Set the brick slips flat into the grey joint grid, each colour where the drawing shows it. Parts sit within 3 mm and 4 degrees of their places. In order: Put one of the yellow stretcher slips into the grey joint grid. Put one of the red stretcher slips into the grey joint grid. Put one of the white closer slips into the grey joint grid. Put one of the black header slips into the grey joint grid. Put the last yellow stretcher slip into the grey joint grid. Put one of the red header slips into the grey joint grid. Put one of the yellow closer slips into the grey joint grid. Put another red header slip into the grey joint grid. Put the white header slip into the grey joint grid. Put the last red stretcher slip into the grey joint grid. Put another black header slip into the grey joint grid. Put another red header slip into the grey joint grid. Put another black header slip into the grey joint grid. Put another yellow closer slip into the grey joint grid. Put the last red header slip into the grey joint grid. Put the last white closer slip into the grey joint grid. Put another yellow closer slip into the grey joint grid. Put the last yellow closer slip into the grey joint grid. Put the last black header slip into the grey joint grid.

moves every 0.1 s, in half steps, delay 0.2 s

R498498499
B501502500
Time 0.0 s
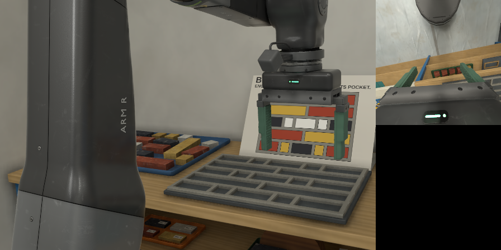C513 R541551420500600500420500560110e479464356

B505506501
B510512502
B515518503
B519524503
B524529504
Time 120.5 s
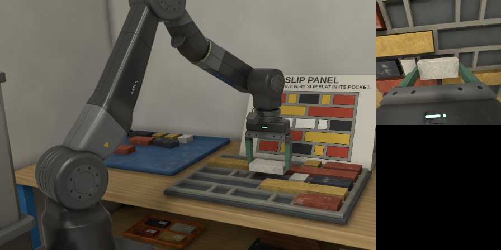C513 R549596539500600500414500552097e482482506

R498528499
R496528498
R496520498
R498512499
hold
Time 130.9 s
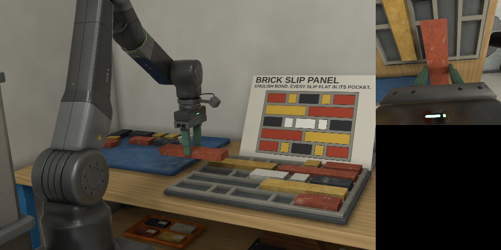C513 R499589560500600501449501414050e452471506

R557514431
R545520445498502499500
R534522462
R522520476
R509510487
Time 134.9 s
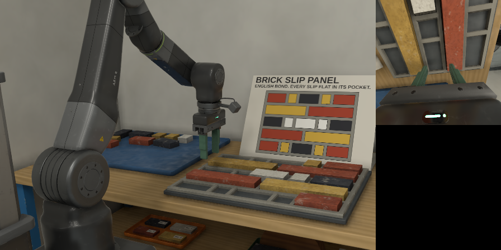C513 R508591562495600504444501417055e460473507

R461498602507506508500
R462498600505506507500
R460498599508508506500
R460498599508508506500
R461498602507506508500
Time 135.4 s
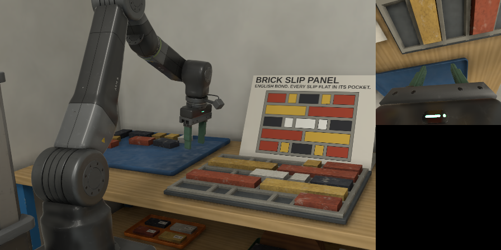C513 R497591590489599509439500421062e459480521

R463500603507506508500
R462498600508506506500
R462498600506506506500
R462498600505508507500
R462500600507506508500
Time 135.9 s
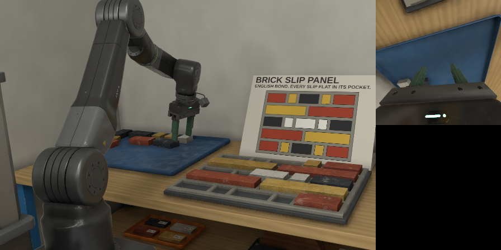C513 R486591619483597515434501425062e456490535

R462504600506504506500
R465508599504504505500
R468514585
R476518566
R483518548
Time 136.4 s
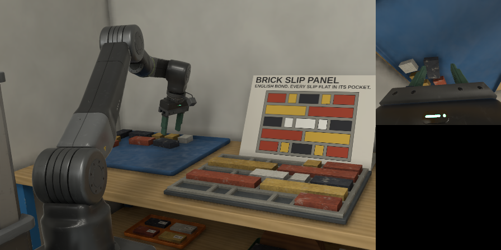C513 R476592647479596519431499428062e454506551

R490518531
R494512515
hold
hold
hold
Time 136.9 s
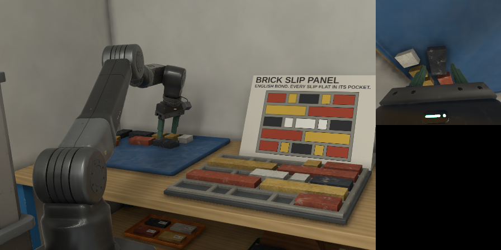C513 R472597657479596519431499428062e452519560

hold
hold
R502496496
hold
R502496496
R502498496
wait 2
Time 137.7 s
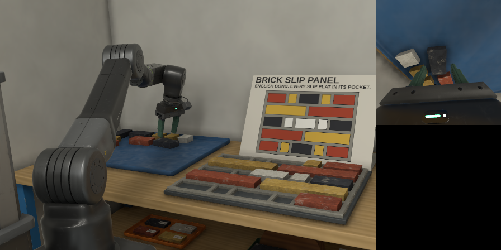C513 R472597656479596520431500428062e452519560

R497506501499502497500
R495514502497502494500
R494526503496500495500
R495530504497500496500
R496528503
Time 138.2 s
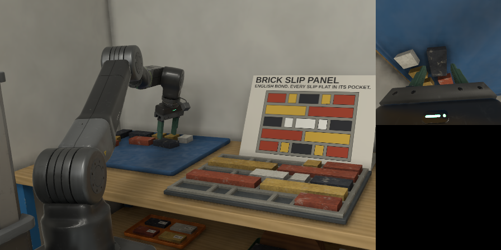C513 R472599657482597518430500428062e451520561

R497518501
R499510497
hold
R499498497
R501498498500500500460
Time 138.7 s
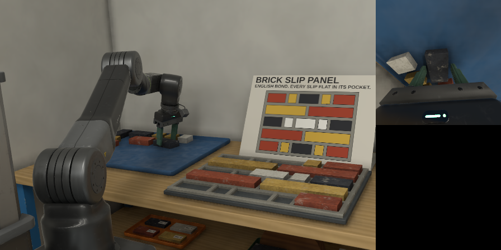C513 R471605658483597517430500429062e450524563

R501500498500500500460
R501498498500500500460
hold
R500496496500500500490
R500496496500500500490
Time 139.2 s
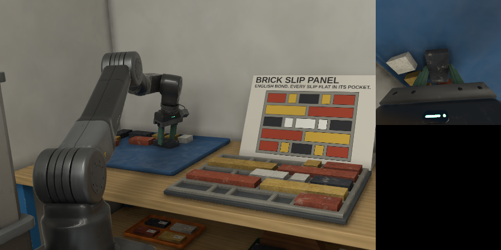C513 R471606658483597517430500429050e450524563

R501496498500500500490
hold
hold
hold
R500482496
R500464496
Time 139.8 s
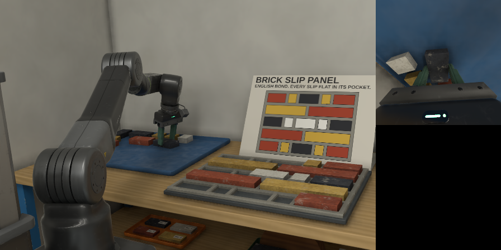C513 R471606658483597517430500429050e450525563

R503444490
R508438477
R519442447500498500500
R528456418500494500500
R535470401500494500500
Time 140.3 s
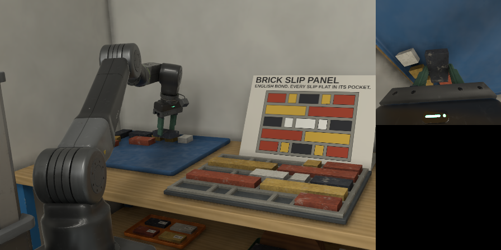C513 R472594655483597517430500428050e450518560

R537482397499494502500
R539488398499494502500
R540492399498494499500
R542494400498494499500
R546496402500494500500
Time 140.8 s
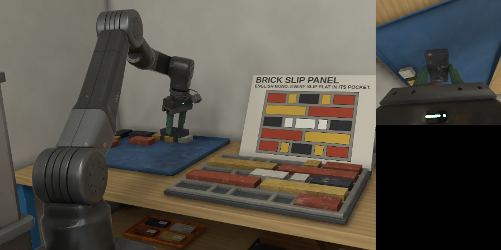C513 R482589628481597517434500425050e454497543

R551496405500494500500
R555496407
R560498410498494499500
R564498414498494499500
R572498421500494500500
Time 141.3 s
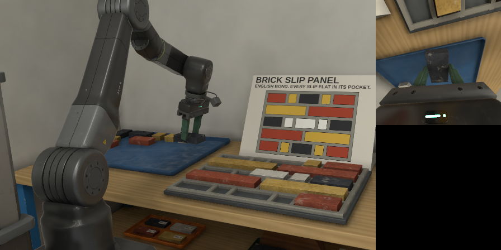C513 R496588602481597515438500421050e460485528

R576498425500494500500
R582496433500494500500
R588496438500494500500
R593498445498494499500
R595498454498494499500
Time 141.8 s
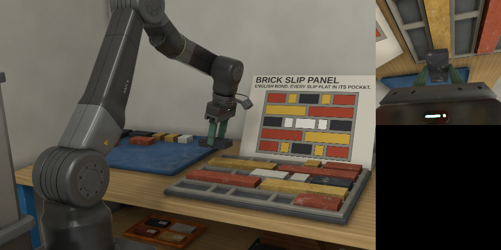C513 R517588582480597514443500418050e470483519

R598500462500496500500
R599500467500496500500
R600506470501496498500
R597510475501496498500
R586516480
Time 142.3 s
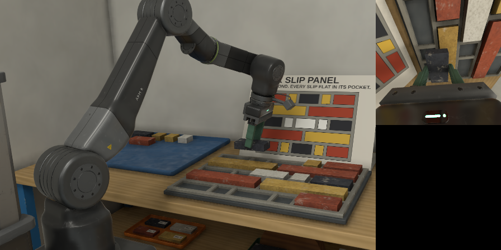C513 R545589571479597513447500415050e485490518

R569520485
R549520490
R531518494
R514510496
hold
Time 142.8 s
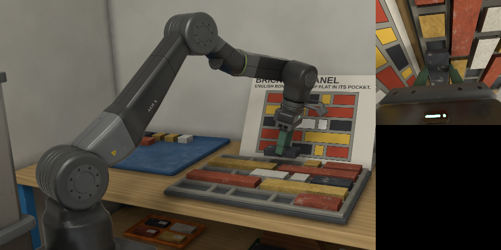C513 R565594567479597513449500414050e500502519

hold
hold
R498498499
R497498501
R495498502
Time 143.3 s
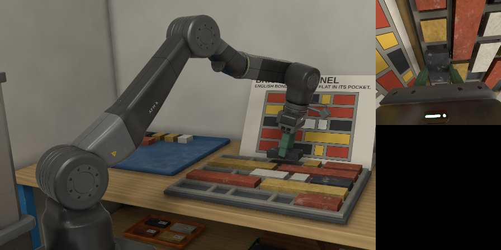C513 R566596567479597513448500414050e501504519

hold
hold
hold
R498508499
R498520499
R498528499
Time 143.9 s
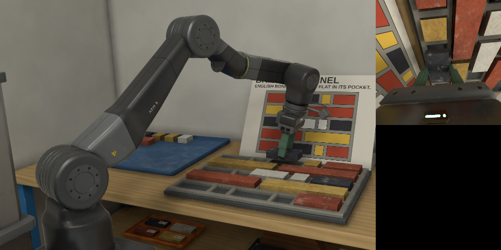C513 R566596567479597513448500414050e501504519

R498526499
R496520498
R496510498
R498502499
R498500499
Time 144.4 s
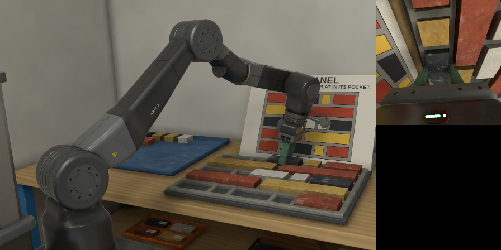C513 R566603567479597513448500414050e503507521

hold
hold
R498502499500500500514
R498502499500500500505
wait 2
R496492498
R496478498
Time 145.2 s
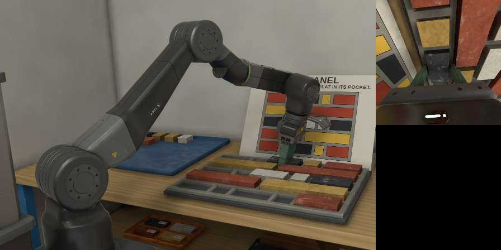C513 R566603567479597513448500414063e503507521

R488462501
R475452505499500497500
R450454512497500496500
R423464517497500494500
R405478524497498494500
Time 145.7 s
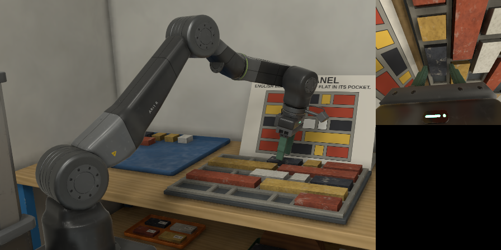C513 R564597567480597512448500414055e500503520

R403486529497500494500
R406494536495500493507
R408496544495500493500
R414498554497500494500
R423498563497500494500
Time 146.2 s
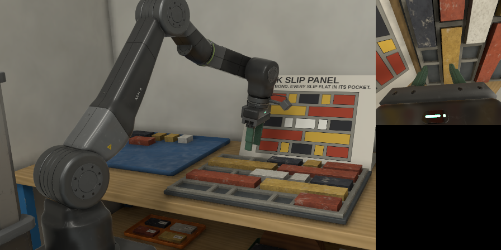C513 R540591575486599509449500414055e482490520

R430498571494500494500
R437498580496500495500
R446500584497500494500
R453500588497500494500
R458500591497500494500
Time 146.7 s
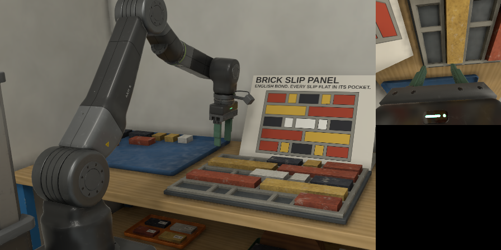C513 R519591593492600504449500414062e470489529

R464500592498500492500
R468502594497498494500
R471504596497500496500
R475508589499500497500
R477510576
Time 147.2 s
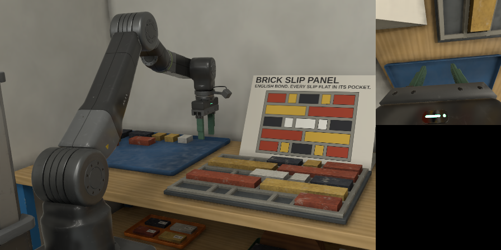C513 R508591619499600500449500414062e463501544

R484510559
R488510544
R493506526
R497502510
hold
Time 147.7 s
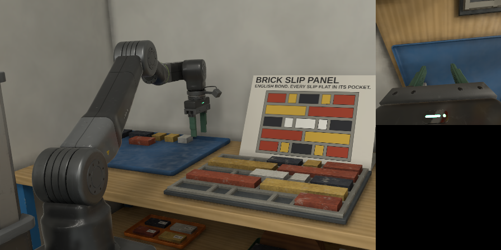C513 R503594638500600499449499414062e461518557

hold
hold
hold
R502498496
hold
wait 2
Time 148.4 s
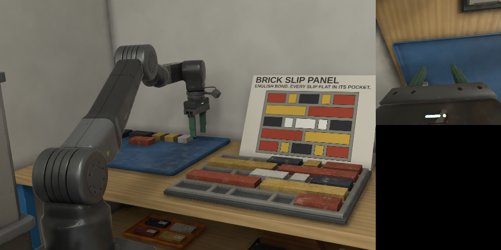C513 R503595640500600500449500414062e461520558

B500503500
B500512500
B500524500
R496498500 B500536500
B500547500
B500555500
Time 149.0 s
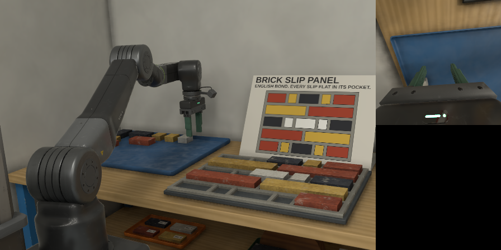C513 R497595643499600500449500414062e457520561

B500560500
B499562501
B499562501
B500559500
B500554500
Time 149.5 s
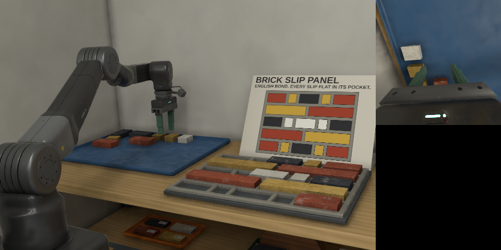C513 R469595659500600500449500414062e431520576

B500546500
B500536500
B500524500
B500511500
hold
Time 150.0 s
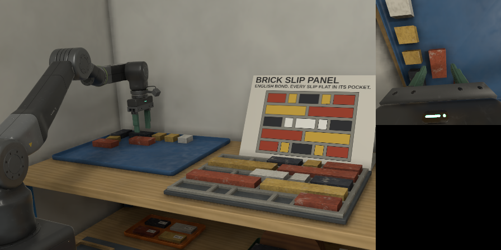C513 R447595672500600500449500414062e407520590

hold
hold
hold
hold
hold
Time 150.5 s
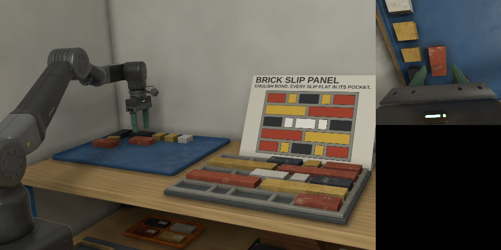C513 R446595673500600500449500414062e404520591

R501510498
R502524496
R502536496
R501538498
R499532497
R499522497
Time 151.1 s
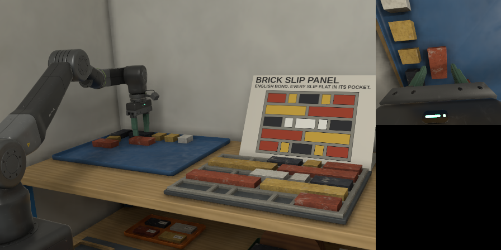C513 R446600673500600500449500414062e405521592

R499512497
hold
hold
R501498498500500500460
R501498498500500500460
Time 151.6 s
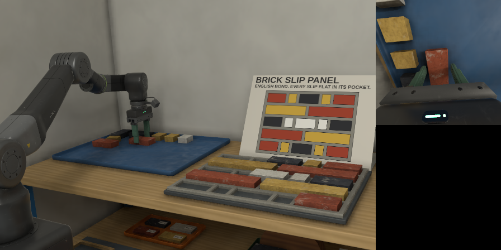C513 R446605673500600500449500414062e405523593

R501500498500500500460
hold
R499498497
R499498497500502500460
R499498497500500500490
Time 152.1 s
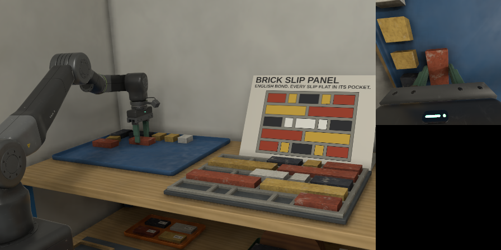C513 R446606673500600500449500414050e405524593

R499498497500500500490
R499498497500500500490
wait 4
R499482497
R500464496
R503446490
R507438479
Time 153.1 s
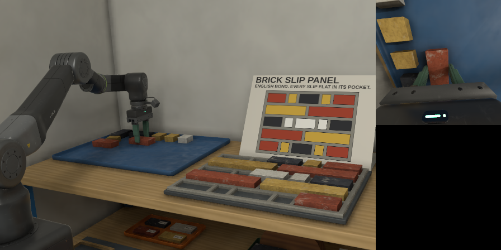C513 R446605673500600499449499414050e405523593

R515442447
R525456416
R531470401
R532482399
R533488400
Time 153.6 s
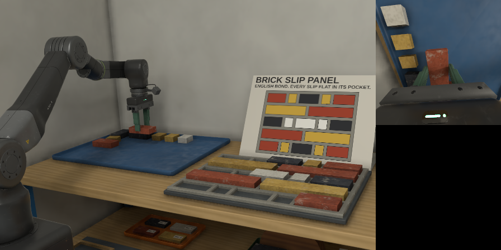C513 R449591662500600500449500414050e406508584

R536490399
R540494399
R544496401
R548498406
R554498408
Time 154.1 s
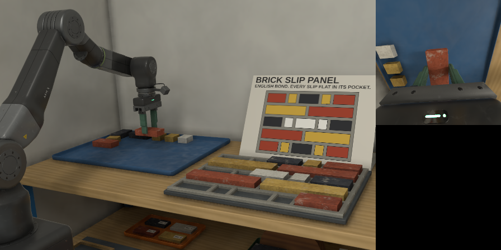C513 R460589635500600500449500414050e409492567

R561496412
R565496417
R572498425
R580498432
R587498440
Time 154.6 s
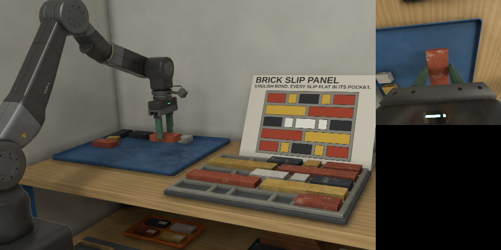C513 R476588610499600500449500414050e416486555

R591498449
R595498458
R597500463501502498500
R598506469
R597510475
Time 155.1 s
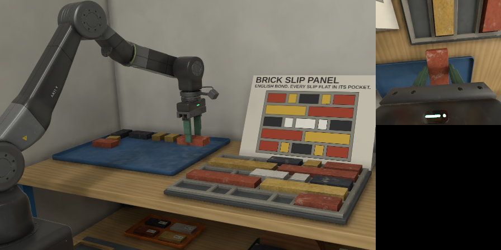C513 R500589595499600500449499414050e430490550

R585516482
R568518487
R548520492
R531520494
R514512496
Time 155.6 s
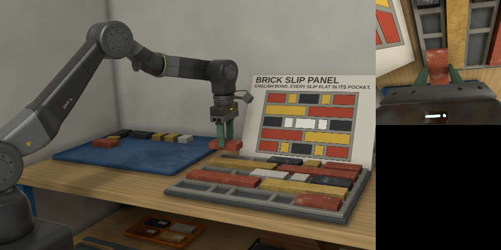C513 R525593589499600500448500414050e446504551

hold
hold
R497496501
R497498501
R498508499
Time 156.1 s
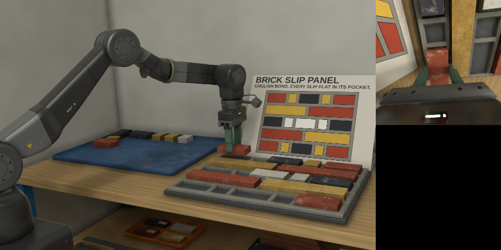C513 R530596588500600500448500415050e449509551

R498520499500498500500
R498528499
R496526500
R496518500
R498510499
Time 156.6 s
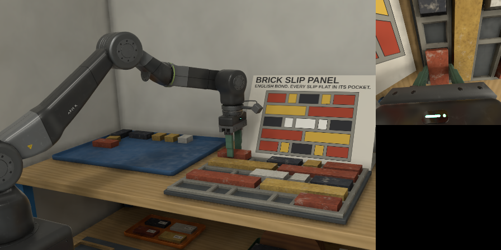C513 R530601589500600500449500414050e451511552

hold
hold
R498500499500500500514
R498500499500500500505
hold
hold
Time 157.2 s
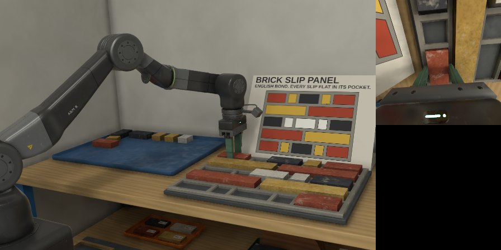C513 R530603589500600500449500414050e451512552

hold
hold
R497494501
R497482501
R494466499
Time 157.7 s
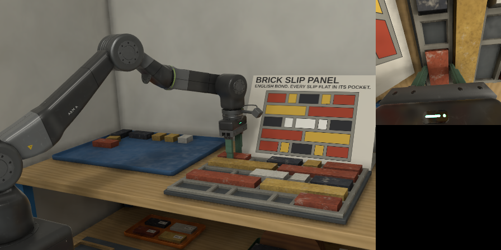C513 R530604589500600500449500414055e451512552

R478454502500506500500
R460452508502512501500
R429460514504520502500
R405472520505526503500
R394482525506530506500
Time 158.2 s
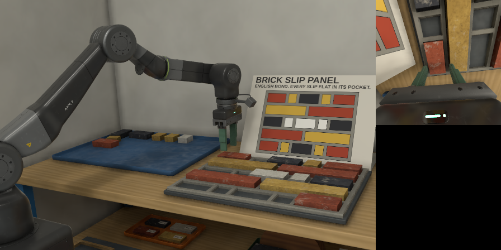C513 R524594590499600501443500418055e447506551

R391490526506530506506
R394494529504530505500
R393496534506530506500
R397498540506530506500
R399498544506530506500
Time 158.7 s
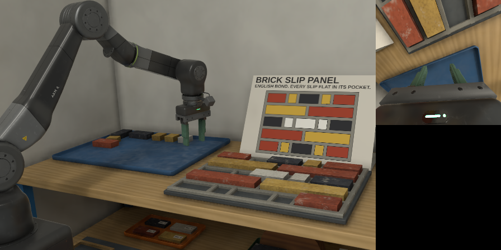C513 R495591597496600507422502437061e430490549

R403498550506530506500
R406496556504530505500
R410498563506532506500
R415498570506532506500
R422498574506530506500
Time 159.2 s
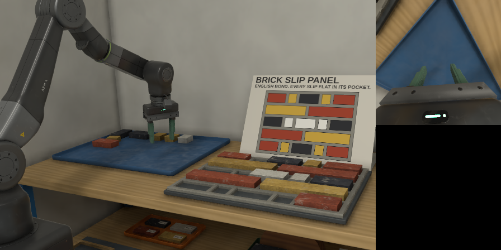C513 R468591611495599513407501462061e415482550

R427498581506530506500
R432498584506530506500
R437498589507530504500
R442498591507530504500
R447498594506530506500
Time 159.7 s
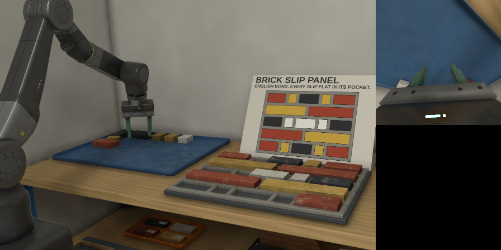C513 R448591633496598520400497491061e405483557

R453498595506530506500
R457498597507530504500
R459498598507530504500
R460498599509532505500
R464500601508532506500
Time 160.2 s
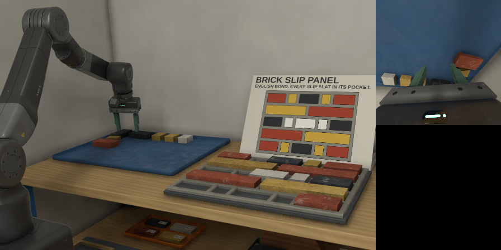C513 R434591660499597526402493520061e398490570

R466502602506530506500
R468506601505524503500
R468510598506518501500
R473514585504510502500
R478516570
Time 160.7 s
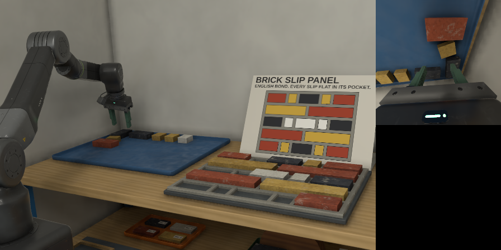C513 R424592688503595530411488545061e392506585

R486516551
R491516534503500499500
R497508514
R499502502
hold
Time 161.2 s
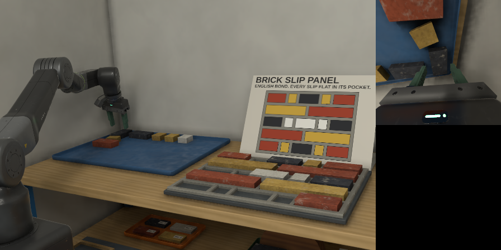C513 R419597704503595531413487548061e390526598

hold
R502514505
R501530512500502500500
R501536512
R502528508
R503516504
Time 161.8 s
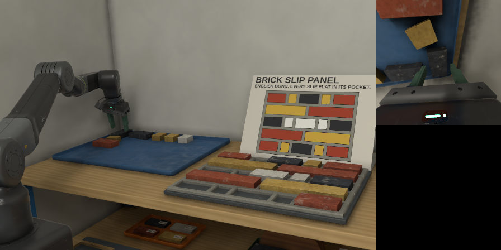C513 R419601706503595531413487548061e390531600

R500506500
hold
hold
R502498496502500501460
R502498496502500501460
